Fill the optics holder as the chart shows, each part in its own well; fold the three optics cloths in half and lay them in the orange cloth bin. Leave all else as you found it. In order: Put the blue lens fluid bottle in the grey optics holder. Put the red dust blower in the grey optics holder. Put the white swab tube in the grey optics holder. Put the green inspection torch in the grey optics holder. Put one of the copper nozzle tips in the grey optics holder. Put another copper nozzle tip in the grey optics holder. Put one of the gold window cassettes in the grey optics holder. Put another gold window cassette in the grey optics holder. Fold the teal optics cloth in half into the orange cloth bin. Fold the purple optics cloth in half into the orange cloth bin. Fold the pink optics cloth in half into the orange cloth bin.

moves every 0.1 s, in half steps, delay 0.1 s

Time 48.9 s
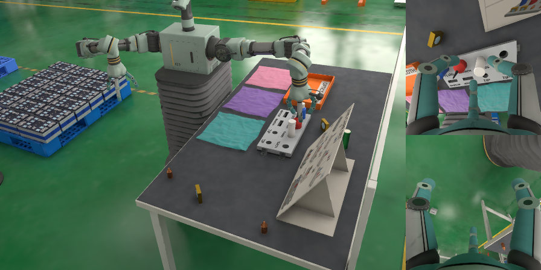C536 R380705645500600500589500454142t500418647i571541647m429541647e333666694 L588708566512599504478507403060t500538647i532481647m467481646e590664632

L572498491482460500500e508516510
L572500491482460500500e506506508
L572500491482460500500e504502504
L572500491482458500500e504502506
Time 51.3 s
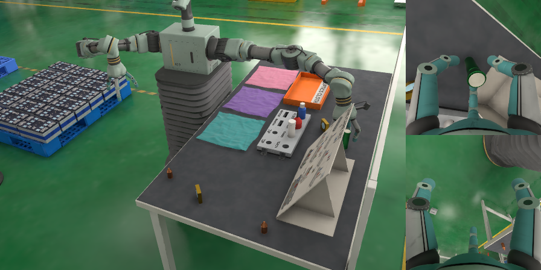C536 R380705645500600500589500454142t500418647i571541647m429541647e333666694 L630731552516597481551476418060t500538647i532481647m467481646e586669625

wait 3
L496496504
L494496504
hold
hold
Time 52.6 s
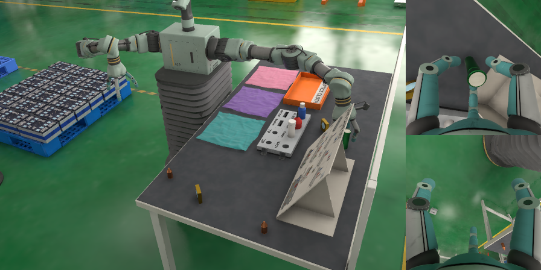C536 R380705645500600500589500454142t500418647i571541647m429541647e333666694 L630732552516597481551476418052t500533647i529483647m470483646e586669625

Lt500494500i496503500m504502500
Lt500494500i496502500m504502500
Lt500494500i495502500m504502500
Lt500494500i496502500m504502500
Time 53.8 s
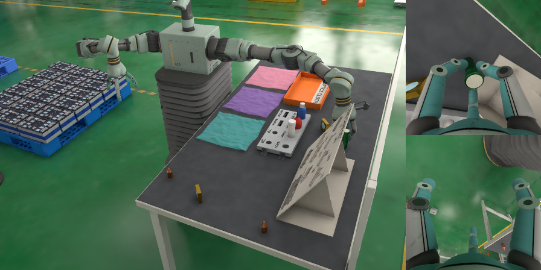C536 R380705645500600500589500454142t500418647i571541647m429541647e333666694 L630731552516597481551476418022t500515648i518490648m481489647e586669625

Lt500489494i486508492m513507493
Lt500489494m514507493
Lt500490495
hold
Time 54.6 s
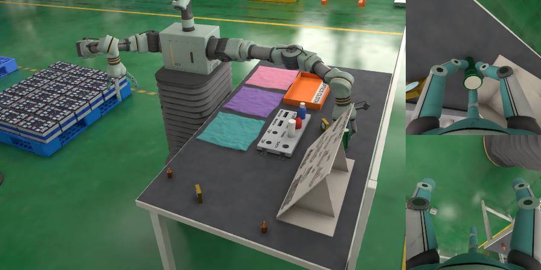C536 R380705645500600500589500454142t500418647i571541647m429541647e333666694 L630730552515597481551476418019t500513646i517490646m482489646e586669625

L488436516
L478428520500502500500
L468430522502506500500e522508530
L460438526502508502500
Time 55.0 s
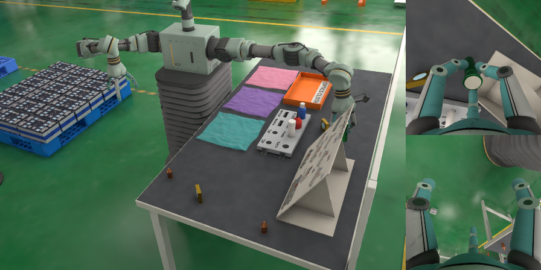C536 R380705645500600500589500454142t500418647i571541647m429541647e333666694 L627721554515597481550476417019t500513646i517490646m482489646e589668630

L450454526504514502500
L442468525504518502500
L436478525504522502500
L428482529504522502500
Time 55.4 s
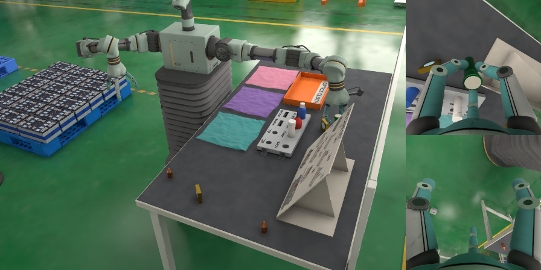C536 R380705645500600500589500454142t500418647i571541647m429541647e333666694 L619715557512598482543479412019t500513646i517490646m482489646e591678632

L424486535504524502500
L414490535506528504500
L406490531508532504500e512504522
L406492519508536504500e508488512
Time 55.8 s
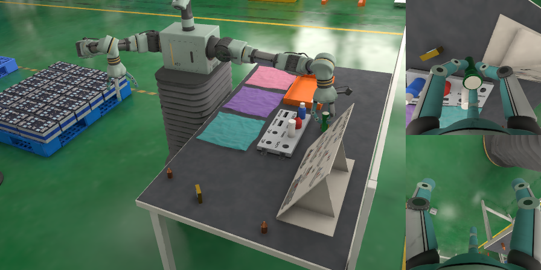C536 R380705645500600500589500454142t500418647i571541647m429541647e333666694 L606714562508598483530482406019t500513646i517490646m482489646e593685636

L412492503506542502500e502478500
L422494487504544502500t500492496i485508492m514507493
L432494471502546502500
L440496461500548502500
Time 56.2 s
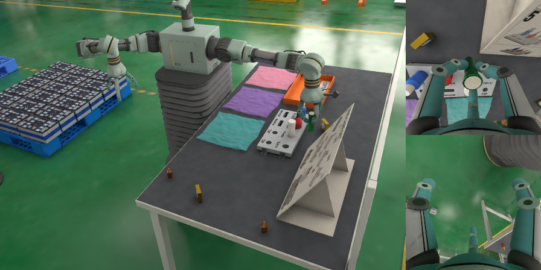C536 R380705645500600500589500454142t500418647i571541647m429541647e333666694 L593714560504599485507485401019t500513646i517491646m482489646e593681635

L442496455500548502500
L442496455498548502500
L442496459498548500500
L432500471498546500500
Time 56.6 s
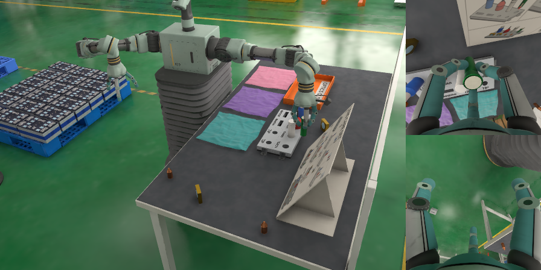C536 R380705645500600500589500454142t500418647i571541647m429541647e333666694 L585714554500599485485485402019t500513646i517491646m482489646e591674632

L420504485500546500500
L416514499500542502500
L424522509500536502500
L444532514498526502500
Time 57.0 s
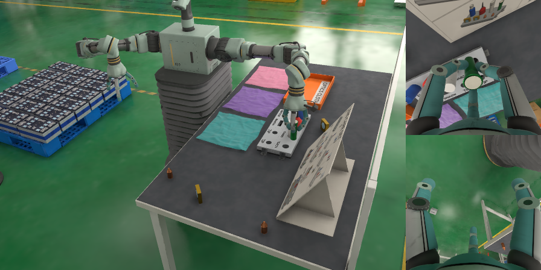C536 R380705645500600500589500454142t500418647i571541647m429541647e333666694 L571716551496599486459485410019t500513646i517491646m482489646e588668628

L466536512
L484534508
L494526506
L496514504500500500500
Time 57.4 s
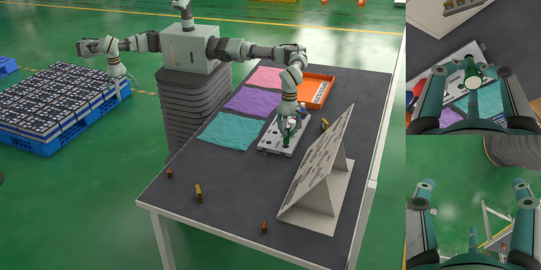C536 R380705645500600500589500454142t500418647i571541647m429541647e333666694 L567721552495599485454484413019t500513646i517491646m482489646e589670629

hold
hold
Li485506492
hold
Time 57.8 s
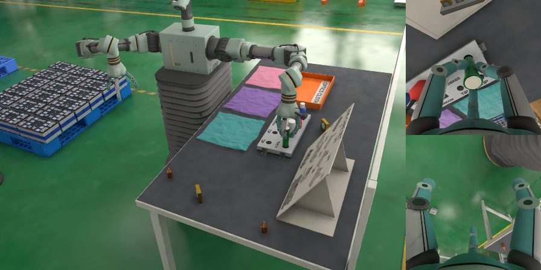C536 R380705645500600500589500454142t500418647i571541647m429541647e333666694 L567723552495599485454485413019t500513646i517491646m482489646e589670629

hold
L500496504
hold
L502496504
L502496502
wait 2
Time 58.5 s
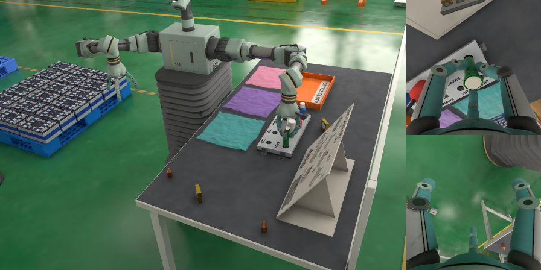C536 R380705645500600500589500454142t500418647i571541647m429541647e333666694 L567723552495599485454484413019t500513646i517490646m482489646e589670629

L500496504
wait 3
L498500504
L498504504500500502500m515506493
L498510504
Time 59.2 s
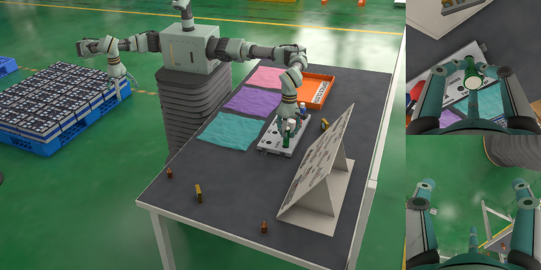C536 R380705645500600500589500454142t500418647i571541647m429541647e333666694 L567723552495599485454484413019t500513646i517490646m482489646e589670629

L500510504
L500510504
L500510504
L500510504
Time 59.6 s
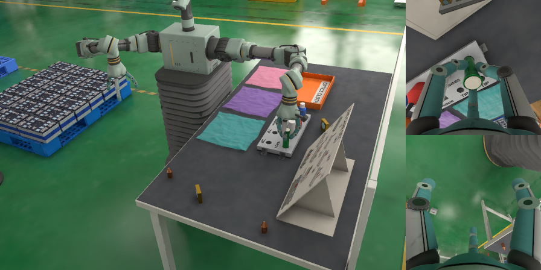C536 R380705645500600500589500454142t500418647i571541647m429541647e333666694 L567726552494599486454484413020t500513646i517490646m482488646e589671629

L500510504
L500510504
L498510504
L498510504
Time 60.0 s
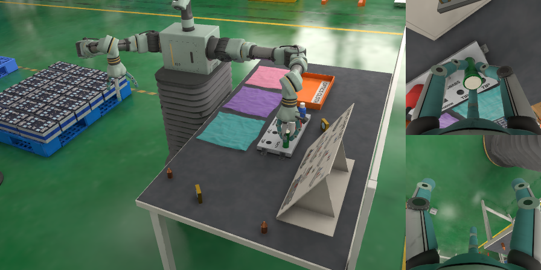C536 R380705645500600500589500454142t500418647i571541647m429541647e333666694 L567728552494599486454484413020t500513646i517490646m482488646e589671629

L498510504
L500510504
L500508504
L500506504
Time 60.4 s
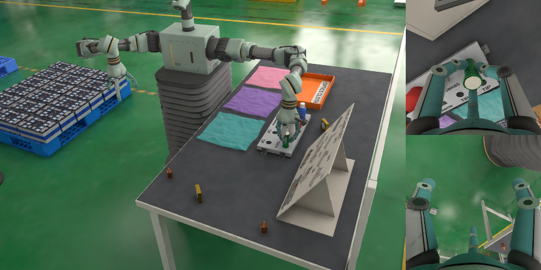C536 R380705645500600500589500454142t500418647i571541647m429541647e333666694 L567730552494599485454484413019t500513646i517490646m482488646e589672629

L500496504t500493497i485506493
hold
hold
hold
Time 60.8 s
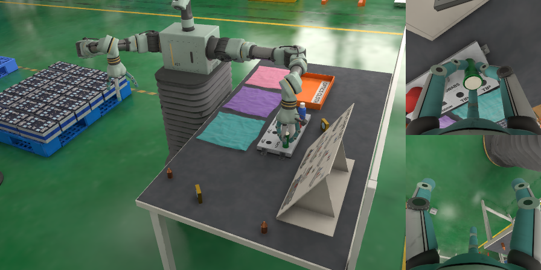C536 R380705645500600500589500454142t500418647i571541647m429541647e333666694 L567730552494599485454484413019t500513646i517491646m483489646e589672629

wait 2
Lt500496499i492503497m508504497
Lt500500499i499500500m501500500
Lt500501500i501499500m499499500
Lt500503500i502499500m498499500
Lt500504500i503498500m497498500
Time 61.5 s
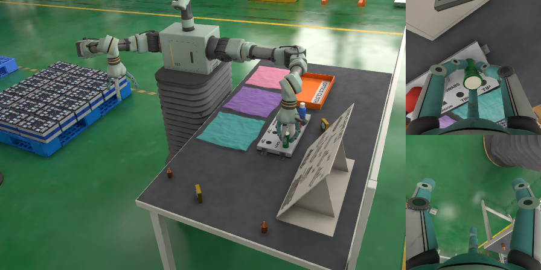C536 R380705645500600500589500454142t500418647i571541647m429541647e333666694 L567730552494599485454484413023t500515646i519490646m481488646e589672629

Lt500512500i507496500m493496500
Lt500517500i511493500m488494500
Li508495500m492496500
Li504497500m496499500
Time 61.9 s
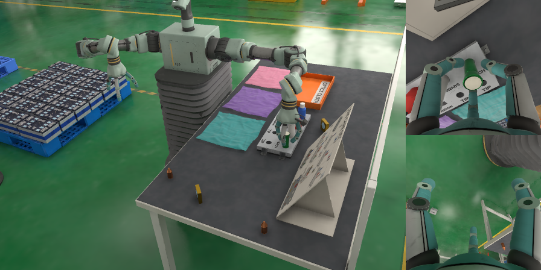C536 R380705645500600500589500454142t500418647i571541647m429541647e333666694 L567730552494599486454484413048t500530647i528484646m471483646e589672629

hold
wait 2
L500484504t500502500i502499500m499499500
L502470506
L502452508
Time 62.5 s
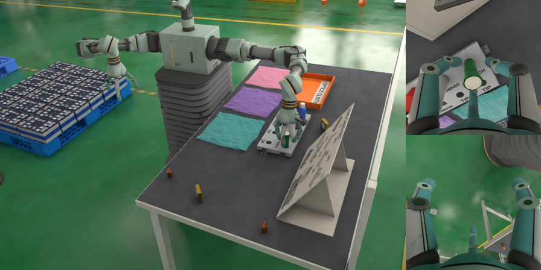C536 R380705645500600500589500454142t500418647i571541647m429541647e333666694 L567729552494599486454484413052t500534647i529483647m471483646e589672629

L502436510
L502420506500502500500
L502414502500506500500
L500430498502516498500
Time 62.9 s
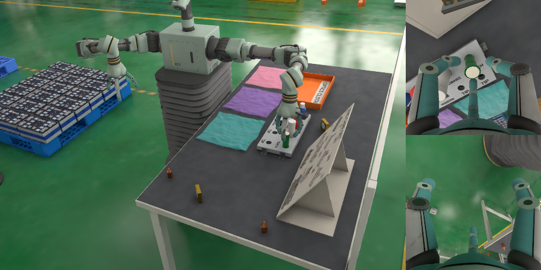C536 R380705645500600500589500454142t500418647i571541647m429541647e333666694 L567720553494599485454484413054t500535647i530482647m470482647e589669629

L498452496502530496500
L496474496504538494500
L496482494504544494500
L496486492504546494500
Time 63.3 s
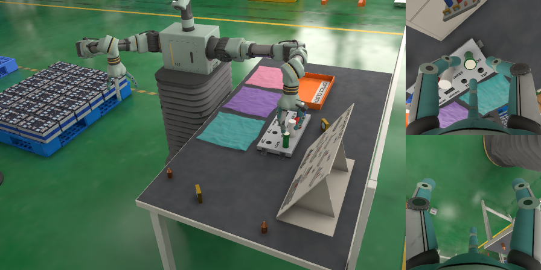C536 R380705645500600500589500454142t500418647i571541647m429541647e333666694 L567713552493599488441486421054t500535647i531482647m470482647e586663627

L496486490504546494500
L496488488504546494500
L496490488504546494500e470476470
L496490488504546494500
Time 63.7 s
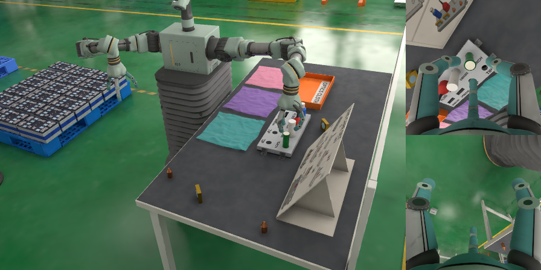C536 R380705645500600500589500454142t500418647i571541647m429541647e333666694 L567711550494600492422490438054t500535647i531482647m470482647e583658623

L494490488504546494500
L494490488504546494500
L494490488502546494500
L494490488502546494500
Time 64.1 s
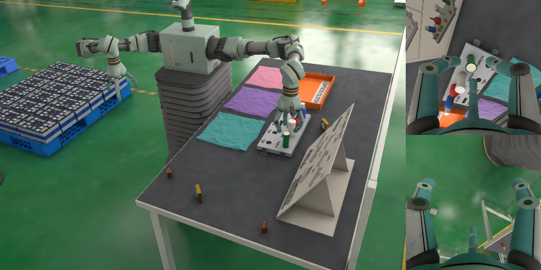C536 R380705645500600500589500454142t500418647i571541647m429541647e333666694 L566710547496600496409494459054t500535647i531482647m470482647e578655620

L494490488504544494500
L496490488504542494500
L496492490504536494500
L496492492502530496500
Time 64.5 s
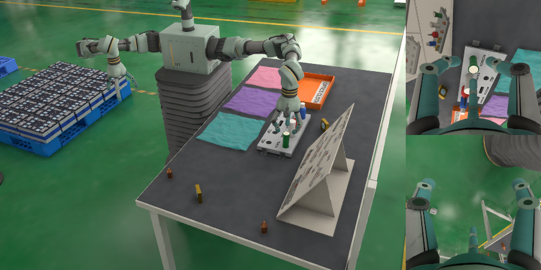C536 R380705645500600500589500454142t500418647i571541647m429541647e333666694 L565709545498600499402498482054t500535647i531482647m470482647e574652616

L496492496502524496500
L498494498500518498500
L498494500500512498500
hold
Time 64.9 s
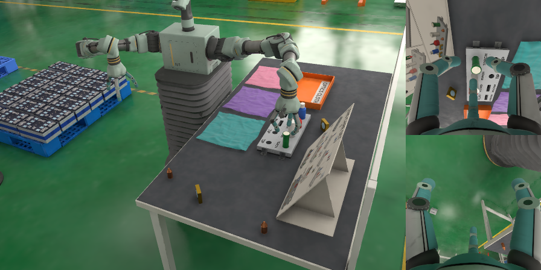C536 R380705645500600500589500454142t500418647i571541647m429541647e333666694 L565709544500600500400500495054t500535647i531482647m470482647e572651615

hold
hold
hold
B502500500
B506500500
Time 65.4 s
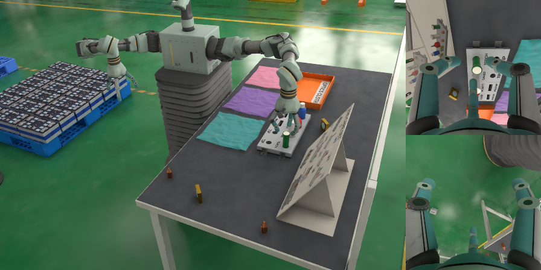C536 R380705645500600500589500454142t500418647i571541647m429541647e333666694 L565709543500600500400500497054t500535647i531482647m470482647e571650614

B513500500
B520500500
B527499500
B533499500
